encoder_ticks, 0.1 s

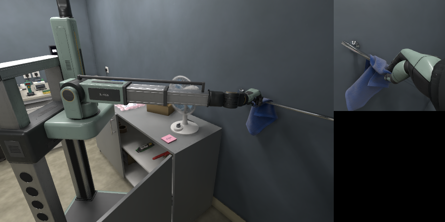R joints 2 88 169 171 79 -39 -83, 958 112 1127, 57 41 -71, 57 42 70, 0, tips 17 36 125, 21 53 126, 6 50 127, -13 47 122. Torso joints 706. Camera 564 -831 1479, -8 91 -40, 100 9 0
2076,3053,169,171,2947,1604,1107,0,17,36,125,21,53,126,6,50,127,-13,47,122,706

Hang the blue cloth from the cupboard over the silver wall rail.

2071,3026,172,174,2976,1612,1070,0,20,72,108,19,31,116,5,37,120,-13,47,122,706
